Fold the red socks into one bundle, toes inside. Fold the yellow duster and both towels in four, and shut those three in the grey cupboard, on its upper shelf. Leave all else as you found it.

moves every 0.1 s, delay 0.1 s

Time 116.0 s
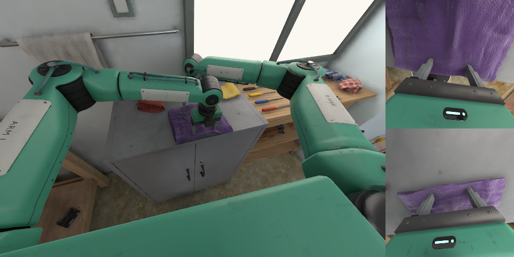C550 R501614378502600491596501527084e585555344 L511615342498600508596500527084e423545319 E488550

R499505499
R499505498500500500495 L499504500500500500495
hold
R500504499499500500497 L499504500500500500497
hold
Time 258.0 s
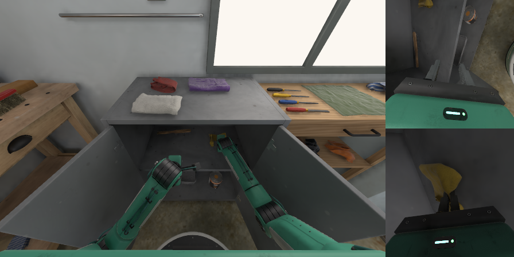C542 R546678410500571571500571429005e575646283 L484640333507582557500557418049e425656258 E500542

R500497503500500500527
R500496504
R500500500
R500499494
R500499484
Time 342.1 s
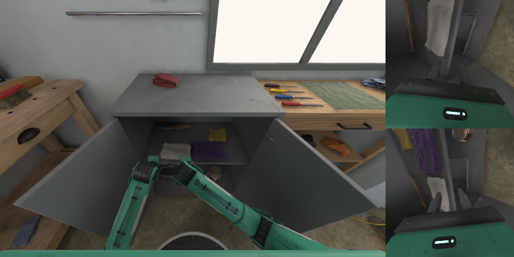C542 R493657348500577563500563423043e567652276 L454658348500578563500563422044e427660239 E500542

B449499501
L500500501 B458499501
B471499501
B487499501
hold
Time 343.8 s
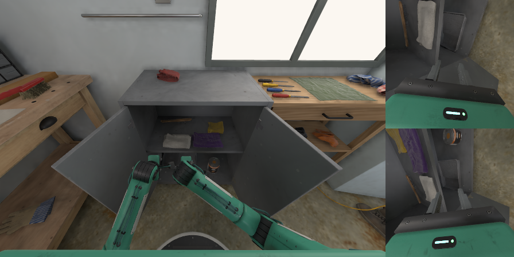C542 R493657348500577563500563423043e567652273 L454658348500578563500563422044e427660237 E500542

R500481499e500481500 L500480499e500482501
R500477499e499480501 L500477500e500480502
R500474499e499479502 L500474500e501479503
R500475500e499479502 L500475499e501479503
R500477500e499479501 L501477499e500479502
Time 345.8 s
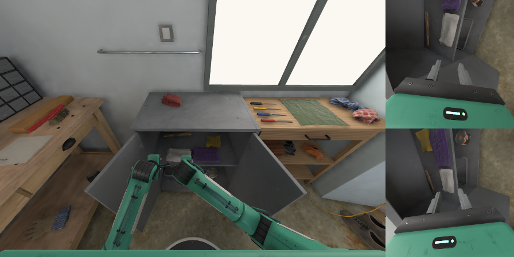C542 R493655349500577563500563423043e567652274 L454656348500578563500563422044e427660238 E500542

R500480499e500480500 L500480499e500480500
R500478499e500479501 L500478499e500480501
R501478499e500479500 L501478499e501479501
R501478499e500479500 L501478499e501479501
R500479499e500479500 L500479499e500479501
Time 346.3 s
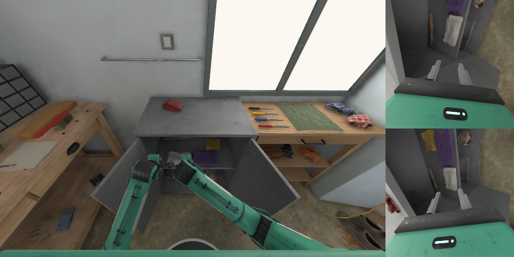C542 R493655348500577563500563423043e567652274 L454656348500578563500563422044e427660238 E500542

R500479499e500479501 L500478499e500479501
R500478499e500479501 L500478499e500480501
R501477499e500479501 L501478500e500479502
R500479499e500479500 L501479500e500479501
R500480500e500479500 L500479499e500479500
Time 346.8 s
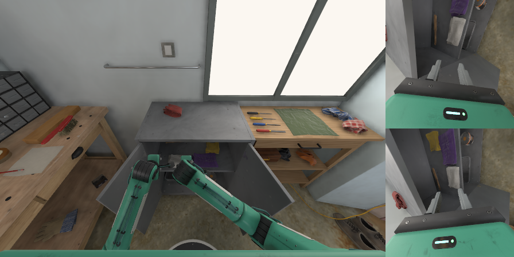C542 R493655348500577563500563423043e567652274 L454656348500578563500563422044e427660238 E500542

R500479499e500479500 L500479498e500479500
R501478499e500479500 L500478499e500479501
R501477499e500479500 L500477499e500479502
R501478499e500479501 L501478499e500479502
R500479499e500479501 L501479499e500480501
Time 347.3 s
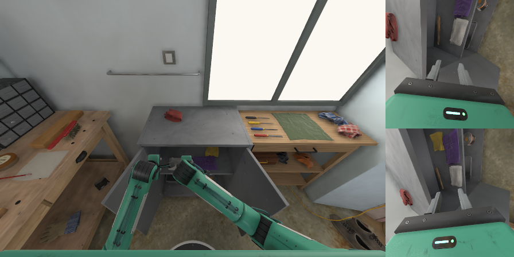C542 R493655348500577563500563423043e567652274 L454656348500578563500563422044e427660238 E500542

R500480499e500480500 L500480499e500480500
R500480499e500480500 L500480499e500480500
R500482499e500480499 L500482499e500480499
R501486499e501481498 L501486499e500481498
R501489499e501486499 L501489499e500486499
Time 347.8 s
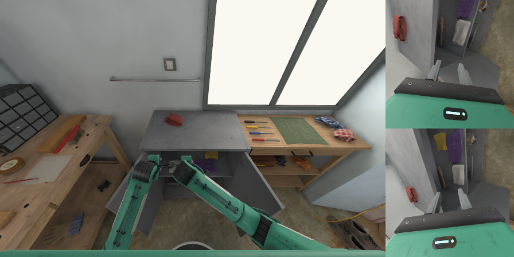C542 R493656348500577563500563423043e567652273 L454657348500578563500563422044e427660237 E500542

R501492499e500492500 L501492499e500492501
R500495499e500496501 L500495499e501497502
hold
hold
R503498498 L500498498500500500497
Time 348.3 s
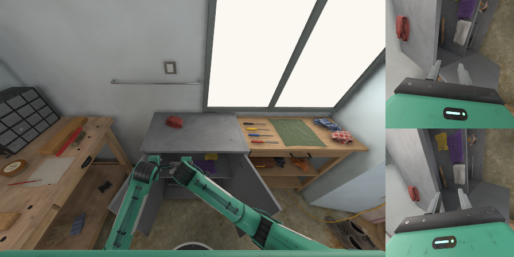C542 R493657348500577563500563423043e568652273 L454658348500578563500563422044e427660236 E500542

R513498494 L494498494500500500497
R526499489499500500496 L486499489499500500497
R540500485498500501500 L479500484498501499500
R549500482497500501496 L475499481497501499496
R552500481497499501500 L472500479497500499500
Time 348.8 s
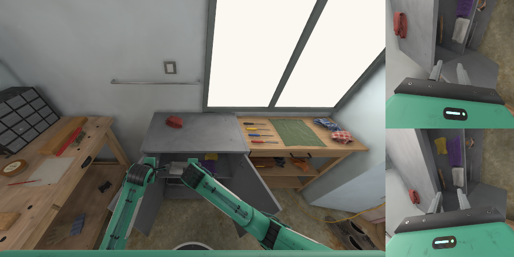C542 R503657344500578562500562422039e577653268 L449658344501579562500562421038e423659232 E500542

R551500482497499501497 L472501480497500499495e482495482
R550501484 L473502482497501500500e483495484
R549501485498500500497 L474502483497501500496e482494485
R549501486497500500500 L473502484497500499500e482494486
R547501487497500501496 L473502485497500499496e483493486
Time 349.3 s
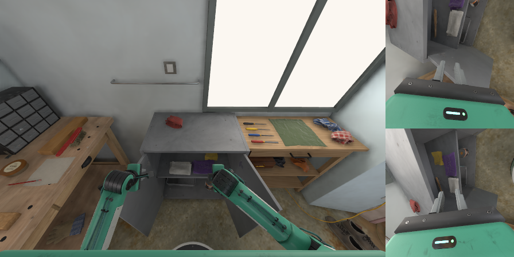C542 R531658336498581558500558419029e603649255 L433659334503582557499557418025e412656223 E500542

R546502488497500501500 L474502487497501499500e483493488
R546502489497500501497 L474503488497501499496e484492489
R545502490497500500500 L475504489497500500500
R544502491497500500496 L475504490497500500496
R544503491498500501500 L476504492497501499500
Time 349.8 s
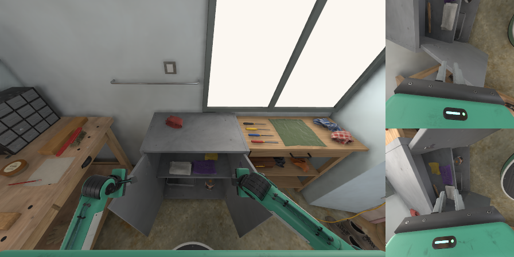C542 R556659330496584554500554416022e627636242 L419661328505585552500552415017e403652215 E500542

R543503492498500501497 L476504494497501499497
R542503493497500500500e531463480 L476504495497500499500e489494497
R542503494497500500496e528461482 L475505496497500500500e490495499
R542504494497500501500e528457484 L476506498496501500500e489495501
R541504494e526455487 L476508499496501500497e488495502
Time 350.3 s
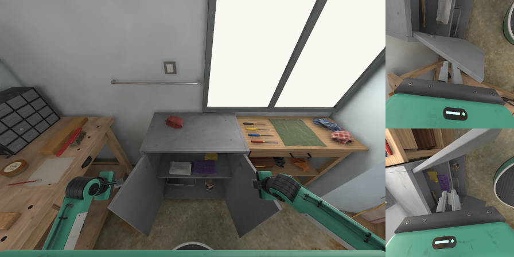C542 R579661326495587550500550413011e645616231 L406664325507588547500547412009e395649212 E500542

R540504494498500500500e523455490 L474512500496500500500e489495502
R539505494497500500497e520455494 L473516500496500500497e490495502
R540508497496500501500e516457499 L475519501496500500500
R541514498495500501497 L480522500496499500500
R537525499494500500500 L489524499
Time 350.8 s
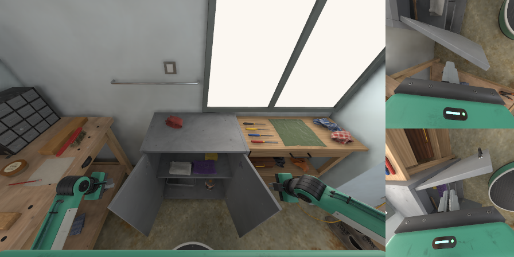C542 R601665324493589545499545411005e657591227 L392671325507591540499540408000e390646214 E500542

R530533500494500499500 L496524499499500500500
R517536500496500500500 L499524499
R505534499 L500522499e507504498
R499528498 L500519499e508505499
R498520498 L499513499
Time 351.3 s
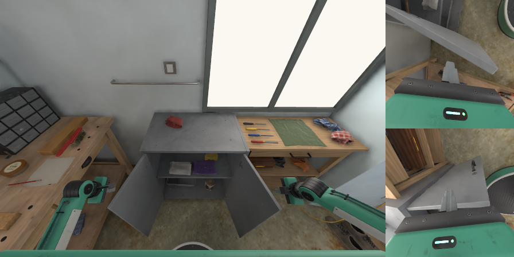C542 R614682325492592537499537407000e656595227 L389685325508592538500538407000e391646212 E500542

R499510499 L499506499
R499503499 L500502499
hold
R500499499
hold
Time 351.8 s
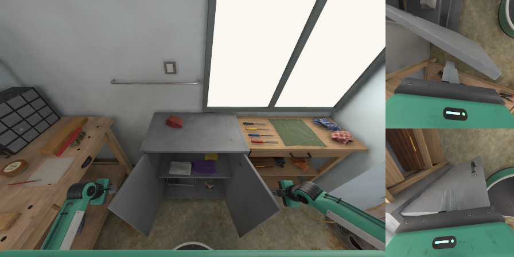C542 R614687325493592538499538407000e654600227 L389688325507592538500538407000e392647212 E500542

hold
L499499499
L498499499
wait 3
R493499498 L506500497
R487499496 L512499496
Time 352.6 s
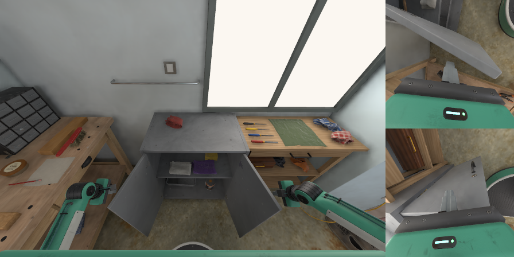C542 R614687325493592538499538407000e654600227 L389688325507592538500538407000e392647212 E500542

R486499496 L513499496
R488499496 L511500496
R489499496 L511500496
R488499496 L511499496
R485499496 L513499496e509503497
